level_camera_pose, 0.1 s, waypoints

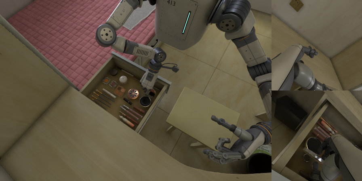R 44 722 329, 1 100 1, -51 1 -86, 11, tips 17 29 107, 18 66 108, 6 44 75, -10 40 66, -21 39 59. L 213 445 44, -92 7 38, 38 -1 92, 92, tips 15 6 125, 24 -100 125, 7 -101 126, -10 -40 66, -22 -39 60. Camera 1398, -5 91 41, 100 6 0
R511681332501600501449501414011t500500500i500500500m500500500r500500500l500500500 L553611261408507538538499592092t500500500i500500500m500500500r500500500l500500500

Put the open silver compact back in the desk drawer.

R509669330501600501449501414012m500501501l499500500 Lm499500499r500500499
